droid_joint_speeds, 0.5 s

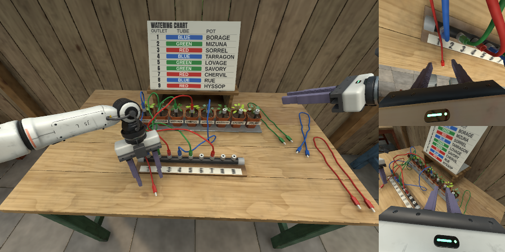R joints 40 98 -45 110 123 -32 -35, 515 -379 285, 70 45 -56, 54 -84 0, 24. L joints 77 24 -95 80 -82 84 -109, 427 91 52, -30 -9 -95, 29 -96 0, 62. Torso joints 405. Base. Head -8 45. Camera 150 -11 576, 70 -10 -71, -14 -99 0

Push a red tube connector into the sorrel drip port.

[0.00, 0.00, 0.00, 0.00, 0.00, 0.00, 0.00, 0.81, -0.05, 0.02, -0.11, 0.27, -0.28, -0.18, 0.22, 0.79, 0.000, 0.000, 0.000, 0.000, 0.00, 0.00]
